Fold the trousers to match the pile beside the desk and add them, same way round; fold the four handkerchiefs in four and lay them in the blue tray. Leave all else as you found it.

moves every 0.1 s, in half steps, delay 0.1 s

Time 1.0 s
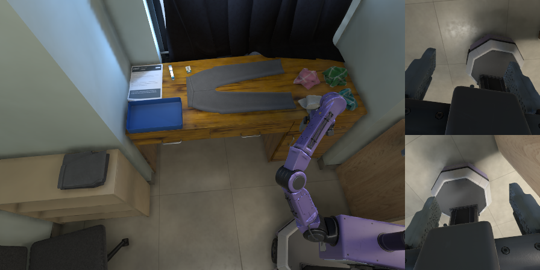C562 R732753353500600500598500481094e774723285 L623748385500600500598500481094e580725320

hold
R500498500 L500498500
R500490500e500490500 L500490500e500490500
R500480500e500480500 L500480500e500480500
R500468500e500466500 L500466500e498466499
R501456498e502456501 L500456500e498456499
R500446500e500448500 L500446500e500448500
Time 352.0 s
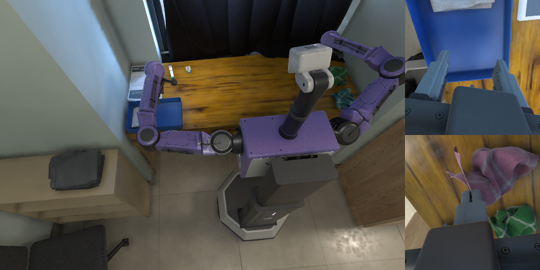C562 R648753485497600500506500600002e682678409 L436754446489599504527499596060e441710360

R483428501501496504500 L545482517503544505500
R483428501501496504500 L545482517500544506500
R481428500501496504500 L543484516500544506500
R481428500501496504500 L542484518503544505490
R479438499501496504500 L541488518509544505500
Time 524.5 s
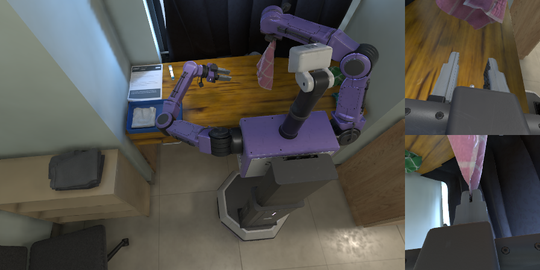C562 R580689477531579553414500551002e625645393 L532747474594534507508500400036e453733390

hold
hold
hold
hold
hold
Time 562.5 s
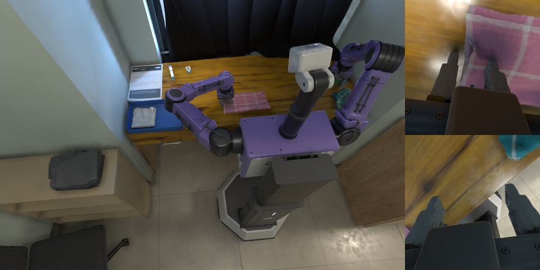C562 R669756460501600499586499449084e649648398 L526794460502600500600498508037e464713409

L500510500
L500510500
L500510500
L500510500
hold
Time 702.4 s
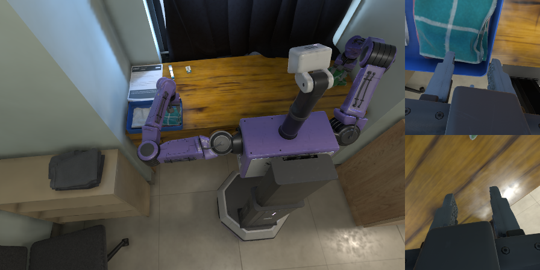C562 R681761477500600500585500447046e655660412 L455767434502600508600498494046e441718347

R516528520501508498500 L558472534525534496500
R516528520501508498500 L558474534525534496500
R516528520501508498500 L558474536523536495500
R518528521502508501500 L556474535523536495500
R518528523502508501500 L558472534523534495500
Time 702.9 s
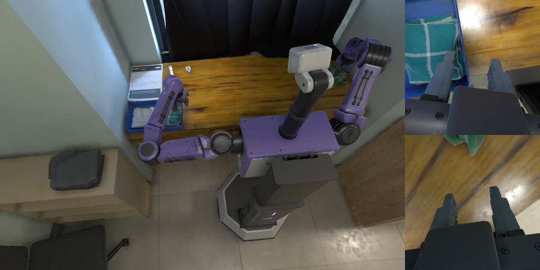C562 R685767481500600500581500442046e657666417 L467761442509597524595499469046e441718348

R516528520500508500500 L556474533524534491500
R515526518500508500500 L556476533523534487500
R514522515 L554480535522534484500
R512522515500506500500 L552480534523534482500
R512522515 L552480534523534482500
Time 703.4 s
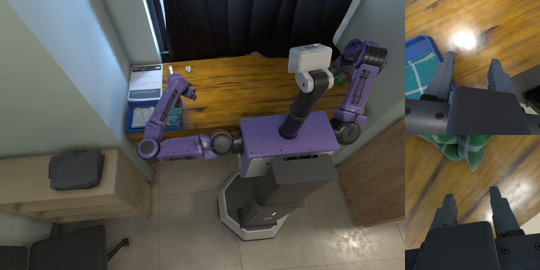C562 R688772485500600500579500438046e659671421 L478756448523591534585498448046e441717350

R513522513500504500500 L553478532521534482500
R515522513503504499500 L553478532521534482500
R514520515503506499500 L553478532521536482500
R512522515 L553478532521536482500
R512520515500504500500 L553480532521534482500
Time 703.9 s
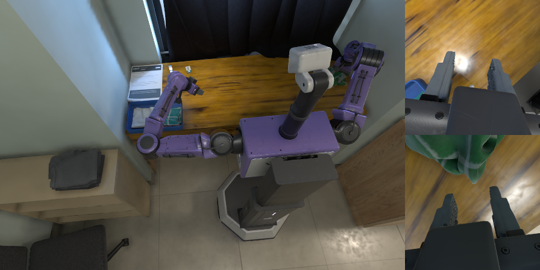C562 R691777488500600501576500435046e660677424 L491751456546580539566498425046e440714355

R511524512500504500500 L555482531519534481504
R508524507 L556486529516534478500
R503526503 L556488529513534475500
R500526500 L553490530509534473500
R500526500 L553490532509534473500
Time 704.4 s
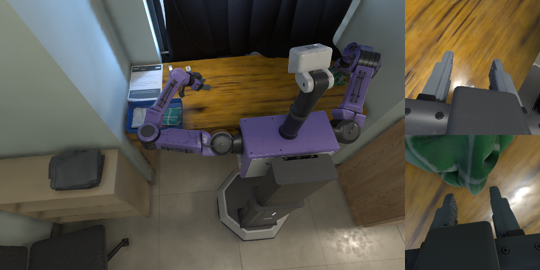C562 R692782490500600500575500434046e661681426 L501749462565568534548498412050e441709362

R500526500 L553492532509534473500
R500528500 L553492530511534474500
R500528500 L554490528511534474500
R500526500 L554490528511534474500
R500526500 L552490528509534473500
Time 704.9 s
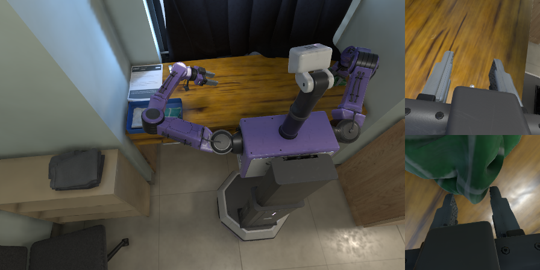C562 R692789490500600500575500434046e662686428 L514747469585550517521498402050e446703380

R500520500 L543492523508528477500
R500514500 L527494515505518485500
hold
hold
hold
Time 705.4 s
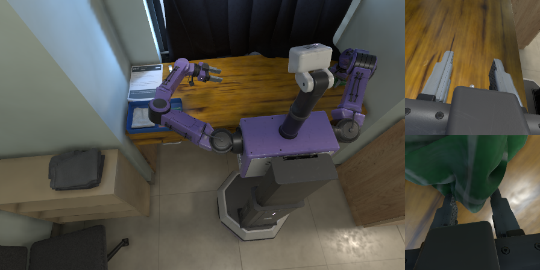C562 R692792490500600501575500434046e662688428 L519745473591540507507500400050e449704389

hold
hold
R500500500500500500490
R500498500499500502490
R500498500499500502490
R500500500500500500490
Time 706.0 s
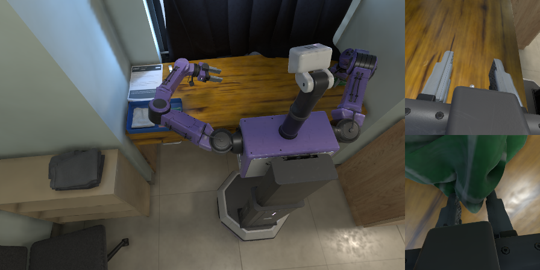C562 R692791490500600500575500434025e662688428 L519745473591540507508500400050e449704389

R500500500500500500490
R501500498500500500490
R501498498500500500492
R500500500500500500492
R500500500500500500495
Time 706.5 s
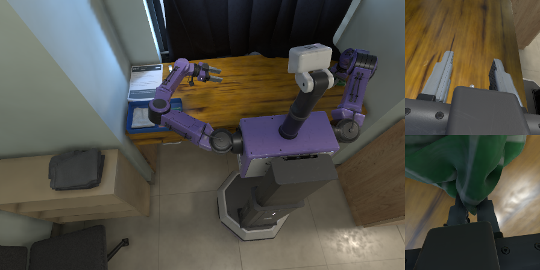C562 R692791490500600500575500434007e662688428 L519745473591541507508500400050e449704389

hold
hold
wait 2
R492470497500496500500
R484440497498492499500
R476414496500488500500
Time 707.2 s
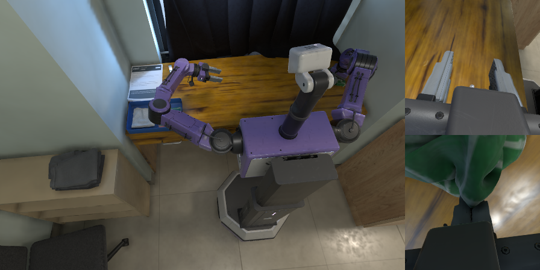C562 R692791490500600500575500434006e662687428 L519746473591541507508500400050e449704389

R475406494498488499500
R475406494500488500500
R472408495498486499500
R462408494498482499500
R448406491498476499500
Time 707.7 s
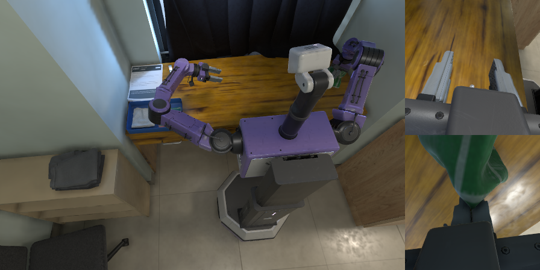C562 R687772489500600500581500441006e658674422 L519745473591540507508500400050e449704389

R436402489500472500500
R432402490499472502500
R432402490499472502500
R432404490499470502500
R434404491500470500500
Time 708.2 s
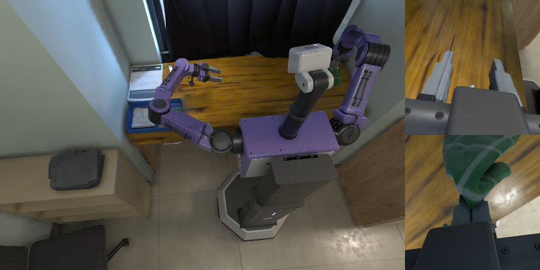C562 R673749487500600500591500459006e651659412 L519745473591540507508500400050e449704389

R432404490498470499500
R432402490498470499500
R432402490497470501500
R434402491499470502500
R431406492499470502500
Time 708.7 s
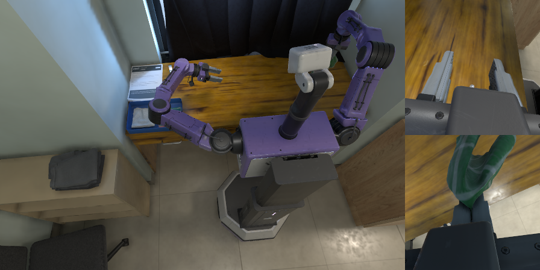C562 R658728484500600500598499480006e646651404 L519746473591540507508500400050e449704389

R423422491500468500500
R413440490500464500500
R404454491500462500500
R402460491499460502500
R402460491499460502500
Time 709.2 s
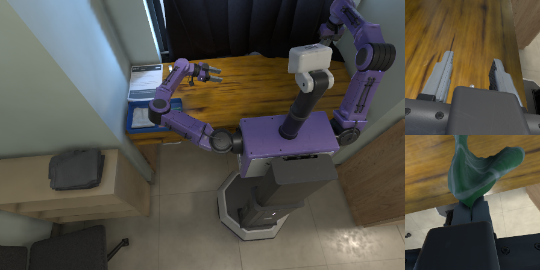C562 R643714482501600500600499503006e641648399 L519745473591541507508500400050e449704389

R402460491499460502500
R403460489500460500500
R402460491500460500500
R402462491500460500500
R402462491499460502500
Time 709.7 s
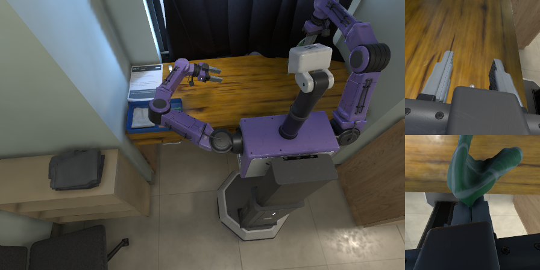C562 R620705480500600500594500535006e634647398 L519745473591541507508500400050e449704389

R402462491499460502500
R402460491499460502500
R402460491500458500500
R402460491500460500500
R402460491500460500500
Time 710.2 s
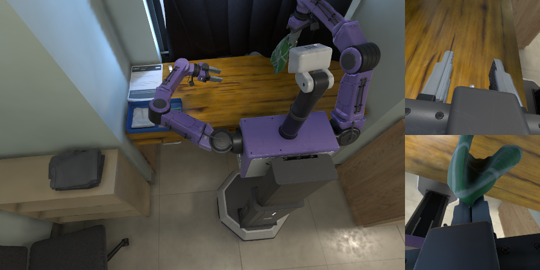C562 R599696478500600500579500561006e627649400 L519745473591541507508500400050e449704389

R408462491499462502500
R435474493499472502500
hold
hold
hold
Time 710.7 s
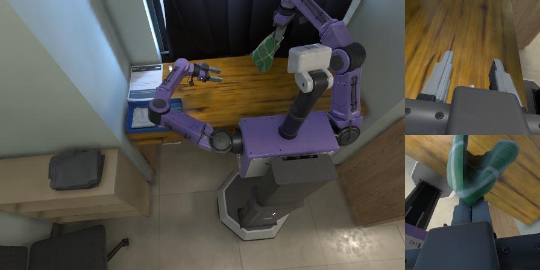C562 R584691477500600500565500576006e621652404 L519746473591540507508500400050e449704389

hold
hold
hold
hold
hold
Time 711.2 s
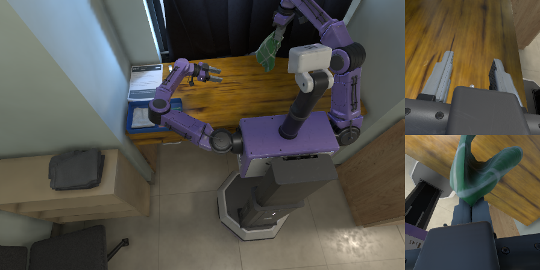C562 R584691477500600500565500576006e622652404 L519746473591540507508500400050e449704389

hold
hold
hold
hold
hold
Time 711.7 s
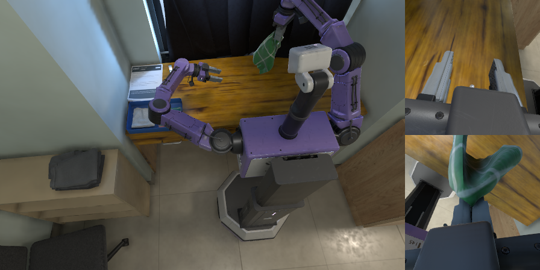C562 R584691477500600500565500576006e622652404 L519746473591540507508500400050e449704389

hold
hold
hold
hold
hold
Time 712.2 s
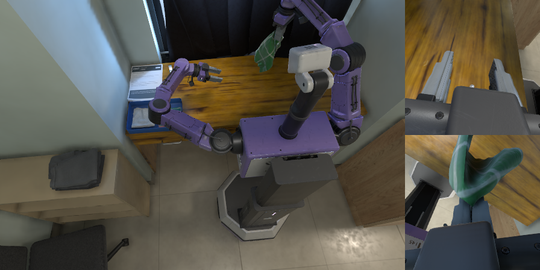C562 R584691477500600500565500576006e622652404 L519746473591540507508500400050e449704389

hold
hold
hold
hold
hold
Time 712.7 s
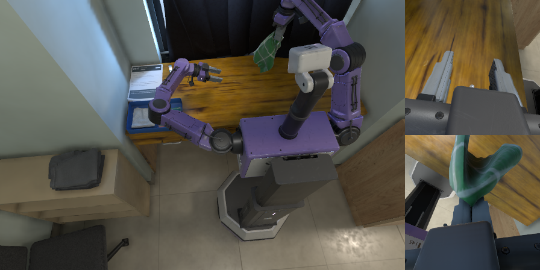C562 R584691477500600500565500576006e622652404 L519746473591541507508500400050e449704389

hold
hold
hold
hold
hold
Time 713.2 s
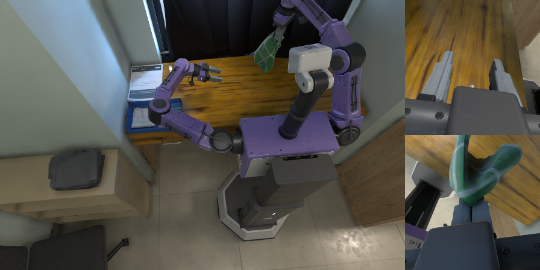C562 R584691477500600500565500576006e622652404 L519746473591541507508500400050e449704389

hold
hold
hold
hold
hold
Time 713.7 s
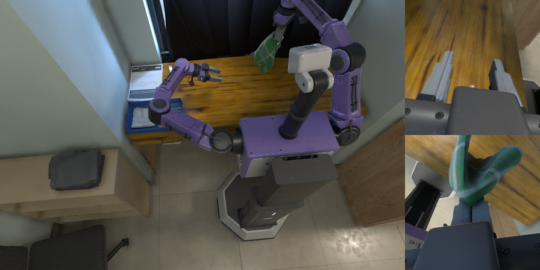C562 R584691477500600500565500576006e622652404 L519745473591540507508500400050e449704389

hold
hold
hold
hold
hold
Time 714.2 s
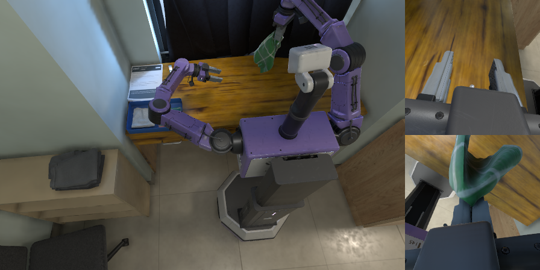C562 R584691477500600500565500576006e622652404 L519746473591541507508500400050e449704389

hold
hold
hold
hold
hold
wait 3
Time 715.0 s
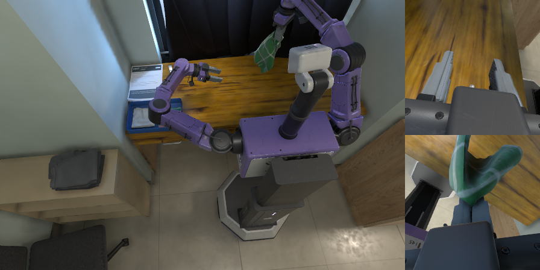C562 R584691477500600500565500576006e622652404 L519746473591541507508500400050e449704389

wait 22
R499496497500512500500 L507498498501500498494
R499494496500522500500 L512498496501500496500
R498492493500532500500 L516496495500500494500
R499492491500534500500 L516496495500500494500
R501492492500534500500 L516496495500500494500
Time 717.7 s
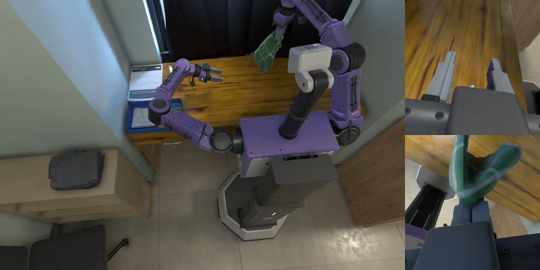C562 R584690476500600500572501569006e621652403 L521745472592539507507500400044e449704389

R501494492500534500500 L518498496500500494500
R503494492500534500500 L518498496500500494500
R501492492500534500500 L518496496500500494500
R501492492500534500500 L516496495500500494500
R501492492500534500500 L516496495501500492500
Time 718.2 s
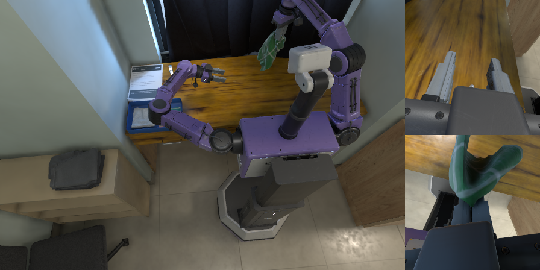C562 R584688474500600500589500546006e619651400 L525744471594534507507500400044e449705389

R499494491500534500500 L516496495
R499492491500534500500 L518496496501500492500
R500492494500534500500 L519494494
R501492492500534500500 L517496493500498494500
R500492494500534500500 L516496495502498494500
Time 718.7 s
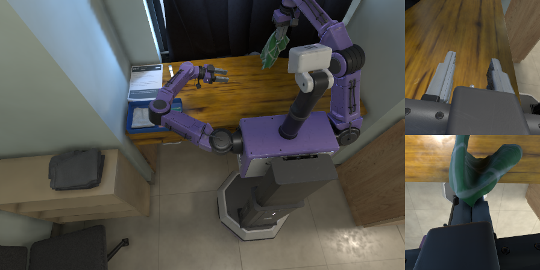C562 R584687473500600500597500525006e618650398 L528744470595529507507500400044e449706390

R501492492500534500500e505498497 L516496495501500492500
R501492492500534500500e507498498 L518496496501500492500
R501492492500534500500 L518496496501500492500
R500492494500534500500 L518496496500500494500
R501492492500534500500 L516496495500500494500
